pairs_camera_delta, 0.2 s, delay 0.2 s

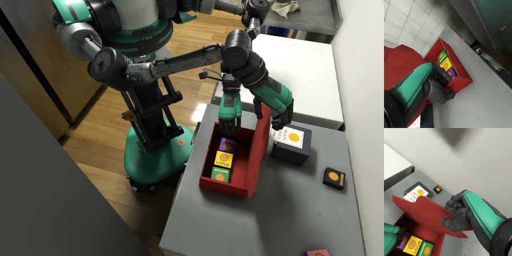R 200 -30 589, 3 61 79, 96 18 -19, 23, tips 15 28 124, 21 66 125, 4 65 126, -13 66 122, -27 69 109. L 130 -3 829, 19 64 75, 27 -77 58, 25, tips 15 -27 125, 21 -67 125, 4 -67 126, -13 -67 122, -27 -69 109. Base. Camera 720, 0 -61 -79

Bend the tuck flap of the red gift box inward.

R: position x=+0 y=+0 z=+0 grip=-15 thumb thumb_x=+0 thumb_y=+7 thumb_z=+0 index index_x=+0 index_y=-7 index_z=+0 middle middle_x=+0 middle_y=-10 middle_z=+0 ring ring_x=+0 ring_y=-10 ring_z=+0 little little_x=+0 little_y=-8 little_z=+0 | L: position x=+0 y=+0 z=+0 grip=-16 thumb thumb_x=+0 thumb_y=-9 thumb_z=-1 index index_x=+0 index_y=+8 index_z=+0 middle middle_x=+0 middle_y=+8 middle_z=+0 ring ring_x=+0 ring_y=+10 ring_z=+0 little little_x=+0 little_y=+9 little_z=+0 | base forward=+0 left=+0 turn_left=+0.0
